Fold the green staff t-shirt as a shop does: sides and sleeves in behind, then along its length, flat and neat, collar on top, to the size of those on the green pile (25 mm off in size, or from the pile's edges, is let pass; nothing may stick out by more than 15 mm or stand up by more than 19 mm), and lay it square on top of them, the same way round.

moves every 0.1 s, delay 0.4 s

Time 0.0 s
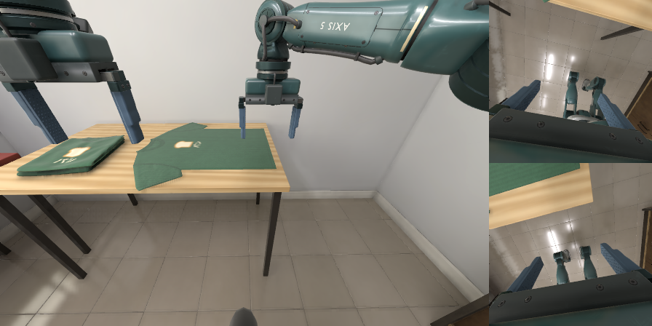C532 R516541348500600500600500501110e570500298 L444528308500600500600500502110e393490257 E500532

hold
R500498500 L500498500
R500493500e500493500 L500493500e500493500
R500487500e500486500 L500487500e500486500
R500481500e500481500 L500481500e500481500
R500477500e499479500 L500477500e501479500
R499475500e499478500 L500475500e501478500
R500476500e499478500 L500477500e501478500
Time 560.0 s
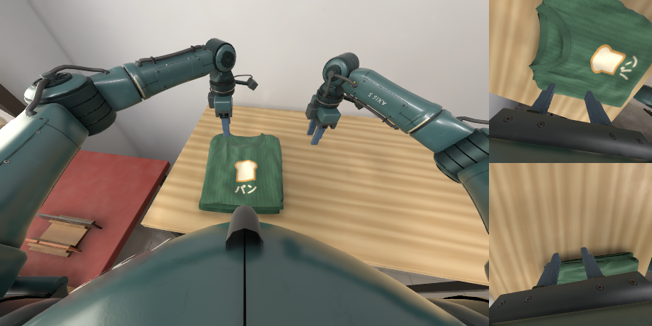C550 R560594358500600499500499400040e604554299 L489589363500600500501500400057e431538313 E500550

hold
hold
hold
L497505503500500500497
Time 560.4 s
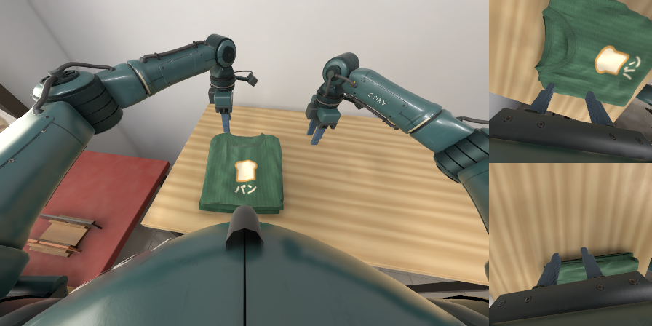C550 R560594358500600499500499400040e604554299 L489588366500600500500500400060e434537314 E500550

L494509507500500500492
L492512510
L491514511500500500493
L489517513
L489518514500500500492
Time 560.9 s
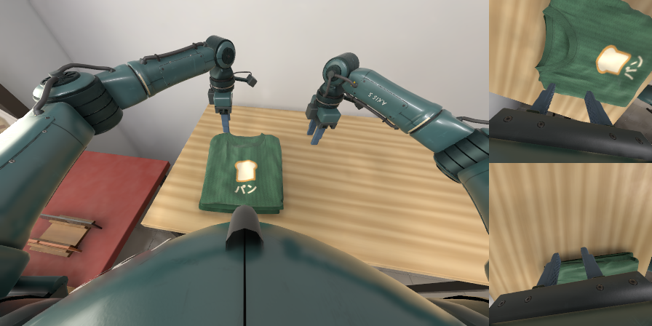C549 R560594358500600499500499400040e603554299 L488589367500600501500501400053e434538314 E500550

L489519514
L489519513501500500491
L490519511
L492519509500500500494
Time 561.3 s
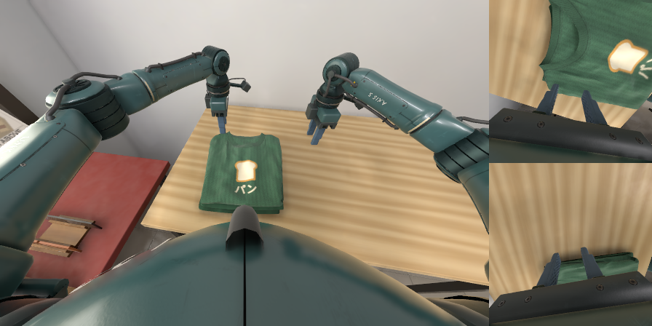C549 R560594358500600499500499400040e604554299 L484596373500600500500500400041e435541314 E500550

L495519506
L498518504
L499516502
L500514500
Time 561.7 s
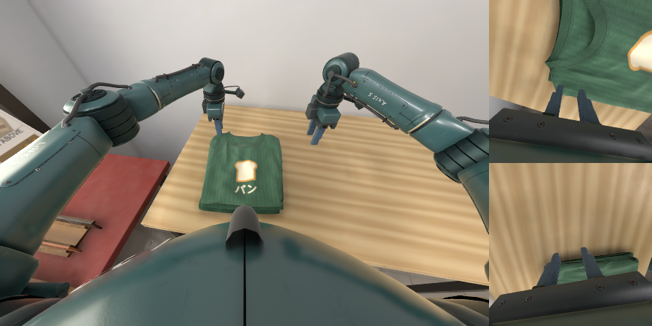C550 R560594358500600499500499400040e604554299 L480604378501600500500500400024e438545314 E500550

L500513500
L499512500
L500509500
L500507500
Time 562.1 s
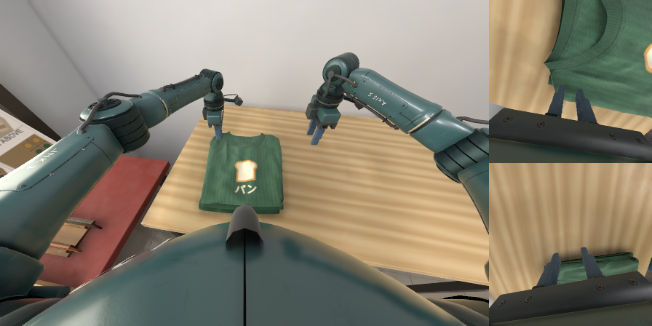C550 R560594358500600499500499400040e604554299 L479611380501600500500500400022e442549314 E500550

L500506500
L500505500
L500503500
hold
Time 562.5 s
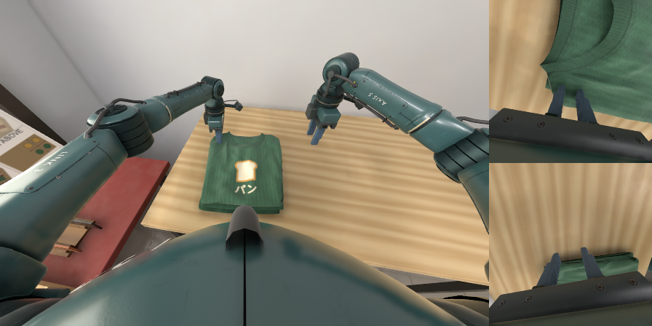C550 R560594358500600499500499400040e604554299 L479617380501600500500500400022e443552313 E500550

hold
hold
L500500501
L500500503
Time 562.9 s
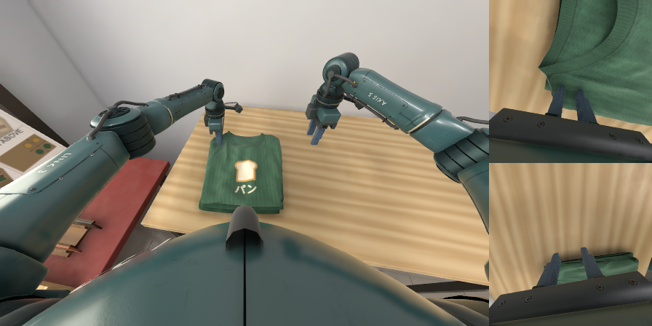C549 R560594358500600499500499400040e604554299 L479618380501600500500500400022e444553313 E500550

L500500503
L499500503
L498500503
L500499503
L500500503
L500500503
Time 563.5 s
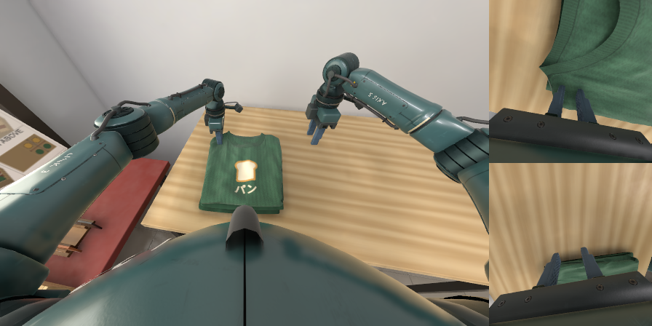C550 R560595358500600499500499400040e603554299 L479619380501600500500500400022e445553313 E500550

L499500502
hold
hold
hold
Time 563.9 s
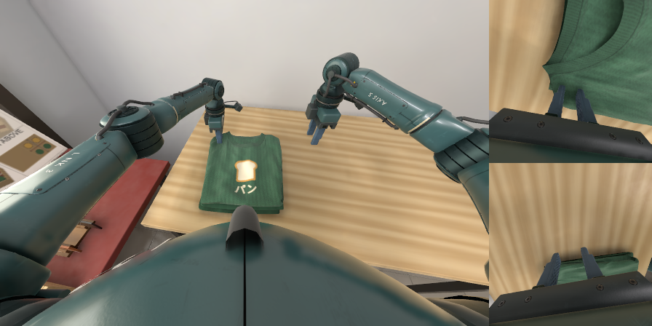C549 R560594358500600499500499400040e603554299 L479618382501600500500500400022e448552313 E500550

hold
L500501500
hold
hold
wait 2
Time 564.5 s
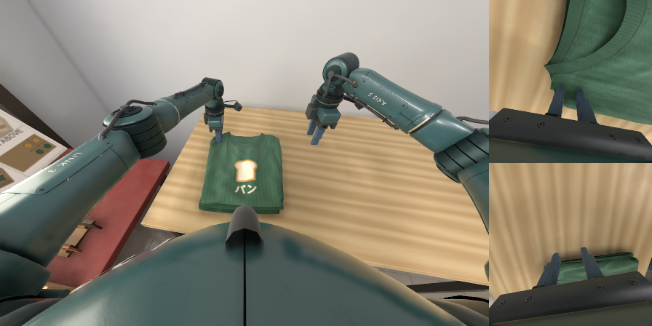C550 R560594358500600499500499400040e604554299 L479618382501600500500500400022e450552313 E500550

L499500501
L499500502
L500500503
L500500503
L500500502
L500500502
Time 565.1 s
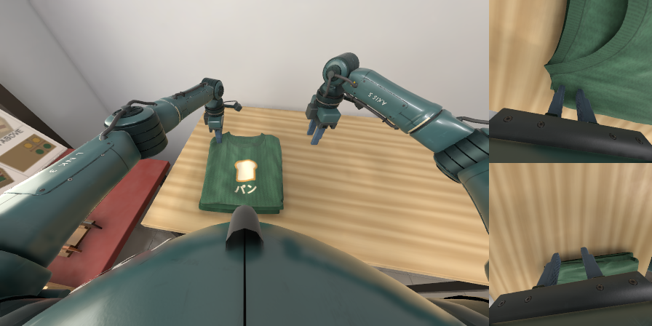C549 R560594358500600499500499400040e604554299 L478619383501600500500500400022e450552313 E500550

hold
L500500501
Le497499500
hold
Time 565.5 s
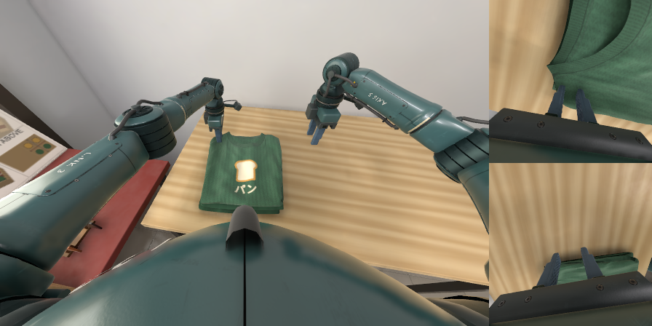C550 R560594358500600499500499400040e604554299 L478619384501600500500500400022e455552313 E500550

L499500500500500501500
hold
hold
L500499500
